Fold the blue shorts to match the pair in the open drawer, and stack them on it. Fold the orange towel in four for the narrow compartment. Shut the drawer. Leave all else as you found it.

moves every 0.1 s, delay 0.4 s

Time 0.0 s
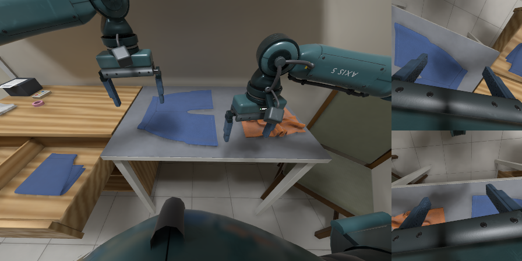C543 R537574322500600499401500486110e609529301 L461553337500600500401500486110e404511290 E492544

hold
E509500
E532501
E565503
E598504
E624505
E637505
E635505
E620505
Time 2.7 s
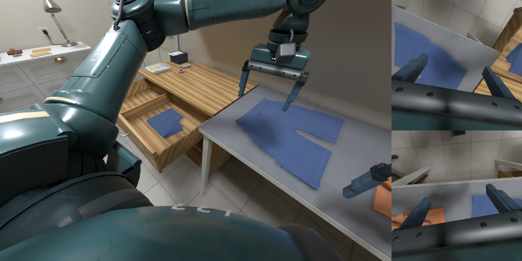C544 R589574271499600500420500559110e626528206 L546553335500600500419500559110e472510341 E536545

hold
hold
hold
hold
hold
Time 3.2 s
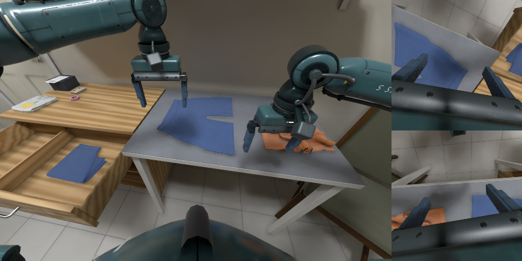C541 R547575316500600499400500498110e616529287 L474554341500600500400500498110e412512301 E499542

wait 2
R500505500e500505500 L500505500e500505500
R500512500e500512500 L500512500e500512500
R500520500e500519500 L500520500e500519500
R500525500e500523500 L500525500e499523500
R500527500e500524500 L500527500e499524501
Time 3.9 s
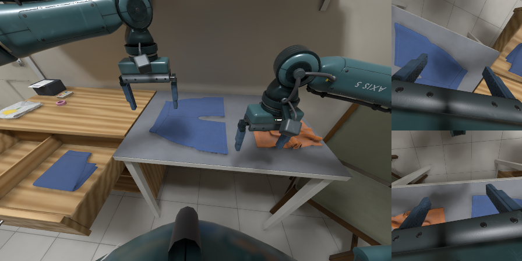C541 R544575318500600499400500495110e614529291 L470554340500600500400500494110e409511298 E497541

R500522500e500521500 L500522500e500522500
R500520500e500521500 L500520500e500521500
R500520500e500521500 L500520500e500521500
R500517500e500519500 L500516500e501518500
R500509500e500512500 L500509500e501512499
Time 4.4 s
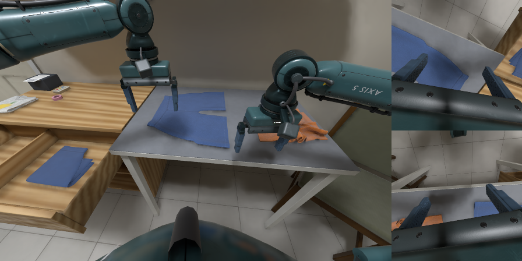C541 R544577318500600499400500495110e614529291 L470556340500600500400500494110e409511298 E497541

hold
hold
L500500500
hold
hold
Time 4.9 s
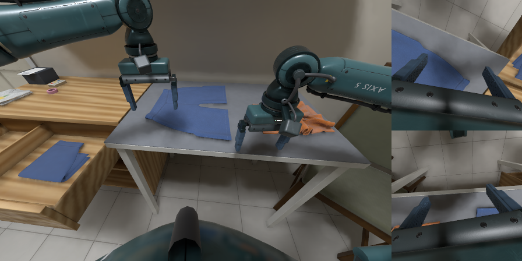C541 R544575318500600499400500495110e614529291 L470554340500600500400500494110e409511297 E497541

B505501500
B518502500
B533504500
B546505500
B554506500
B556506500
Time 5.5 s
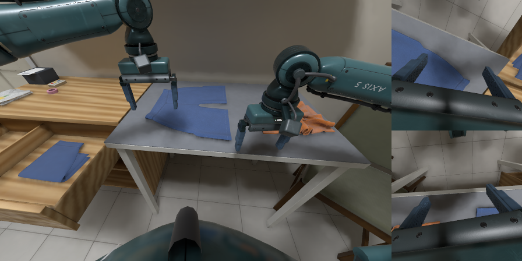C541 R544575318500600499400500495110e614529292 L470554340500600500400500494110e409512298 E497541

B551506500
B542505500
B529503501
B513501501
hold
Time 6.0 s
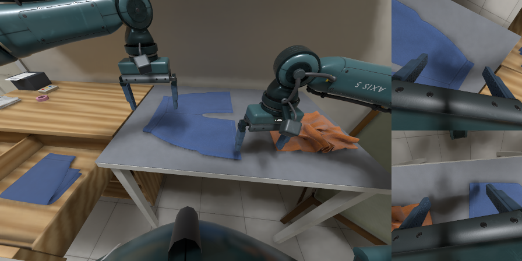C541 R544575318500600499400500495110e614529291 L470554340500600500400500494110e409512297 E497541

hold
hold
hold
hold
R500499505501500500500 L500501503501500500500
